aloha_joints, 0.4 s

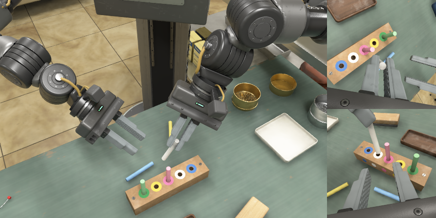R joints 76 24 -79 97 -39 -3 -107, 574 63 121, 20 82 -53, 98 -19 7, 34. L joints 92 39 -79 113 -71 -13 -20, 581 154 155, 44 -37 -82, -12 -93 35, 9. Torso joints 695. Camera 942 200 674, -65 -13 -75, -18 98 -1
[1.608, 0.685, -1.384, 1.974, -1.244, -0.228, -0.355, 0.08, 1.333, 0.411, -1.380, 1.694, -0.681, -0.056, -1.864, 0.31, 0.695]

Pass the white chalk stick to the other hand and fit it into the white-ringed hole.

[1.785, 0.561, -1.744, 2.110, -1.270, -0.501, -0.229, 0.07, 1.361, 0.328, -1.410, 1.525, -0.738, 0.107, -1.900, 0.31, 0.694]
